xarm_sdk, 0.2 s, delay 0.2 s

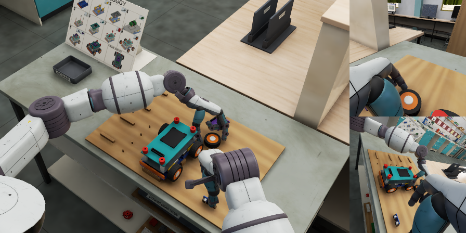R 641 -248 995, -3 -2 -100, 70 71 -3, 47, tips 21 12 153, 21 105 154, 9 54 93. L 938 -74 802, -37 -43 -82, -74 67 -1, 45, tips 22 -14 153, 21 -103 154, 8 -54 93. Base. Camera 111 -545 1905, 54 42 -72, 61 -79 0
right.set_servo_cartesian([641.1, -248.3, 994.6, -178.2, -0.5, 135.3])
right.set_gripper_position(337)
right.move_thumb(21.2, 11.8, 152.9)
right.move_index(21.4, 104.6, 154.4)
right.move_middle(8.7, 54.1, 92.5)
left.set_servo_cartesian([938.5, -73.8, 801.8, -179.2, -34.7, -132.4])
left.set_gripper_position(318)
left.move_thumb(21.5, -13.6, 153.1)
left.move_index(21.5, -102.7, 154.4)
left.move_middle(8.3, -54.4, 93.1)
base.move(0.0, 0.0, 0.0)

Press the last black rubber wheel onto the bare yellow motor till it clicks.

right.set_servo_cartesian([640.8, -248.5, 994.7, -178.2, -0.5, 135.3])
right.set_gripper_position(336)
right.move_thumb(21.4, 12.4, 153.0)
right.move_index(21.1, 105.1, 154.3)
right.move_middle(8.7, 54.1, 92.6)
left.set_servo_cartesian([938.5, -73.9, 802.4, -179.2, -34.6, -132.4])
left.set_gripper_position(150)
left.move_thumb(21.5, -24.5, 153.1)
left.move_index(22.0, -92.0, 154.4)
left.move_middle(8.7, -54.4, 93.0)
base.move(-0.1, 0.0, 0.0)
